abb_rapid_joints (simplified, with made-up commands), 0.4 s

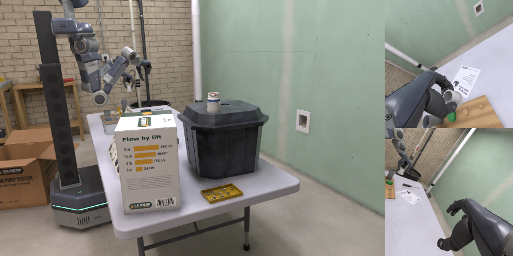R joints 43 14 -26 127 55 -91 -32, 420 -140 935, 30 29 -91, 66 63 42, 67, tips 15 6 125, 24 88 125, 7 87 125, -10 40 66, -21 39 59. L joints 65 23 -27 97 28 -84 -24, 445 446 796, 0 0 -100, -99 -12 0, 25, tips 15 -26 124, 24 -65 125, 7 -67 125, -10 -43 56, -22 -42 50. Torso joints 510. Base. Camera -110 -1930 1107, 41 87 -28, 90 -44 -4
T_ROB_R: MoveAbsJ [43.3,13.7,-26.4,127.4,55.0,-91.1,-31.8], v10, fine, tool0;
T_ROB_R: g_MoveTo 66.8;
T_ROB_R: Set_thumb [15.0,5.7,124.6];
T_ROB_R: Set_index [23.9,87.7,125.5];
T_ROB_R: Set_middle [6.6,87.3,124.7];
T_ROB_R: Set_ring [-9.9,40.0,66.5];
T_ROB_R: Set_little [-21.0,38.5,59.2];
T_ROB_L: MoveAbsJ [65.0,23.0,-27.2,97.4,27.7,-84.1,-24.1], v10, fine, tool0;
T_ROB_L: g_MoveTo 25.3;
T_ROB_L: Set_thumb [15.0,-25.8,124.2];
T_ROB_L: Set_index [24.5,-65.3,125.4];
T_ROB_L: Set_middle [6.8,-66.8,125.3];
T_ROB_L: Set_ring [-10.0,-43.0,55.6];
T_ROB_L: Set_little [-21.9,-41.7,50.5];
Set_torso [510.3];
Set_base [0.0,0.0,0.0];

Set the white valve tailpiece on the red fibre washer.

T_ROB_R: g_MoveTo 67.0;
T_ROB_R: Set_thumb [15.9,4.9,123.8];
T_ROB_R: Set_index [23.9,87.4,126.0];
T_ROB_R: Set_middle [6.1,87.2,124.4];
T_ROB_R: Set_ring [-10.0,40.0,66.2];
T_ROB_R: Set_little [-20.7,38.6,59.2];
T_ROB_L: MoveAbsJ [54.3,28.5,-30.5,100.5,28.3,-88.8,-15.3], v300, fine, tool0;
T_ROB_L: g_MoveTo 10.4;
T_ROB_L: Set_thumb [17.1,-46.8,117.4];
T_ROB_L: Set_index [22.6,-54.5,122.4];
T_ROB_L: Set_middle [6.2,-55.7,120.9];
T_ROB_L: Set_ring [-10.3,-42.4,55.8];
T_ROB_L: Set_little [-21.5,-41.7,50.4];
Set_base [0.1,-0.3,0.0];
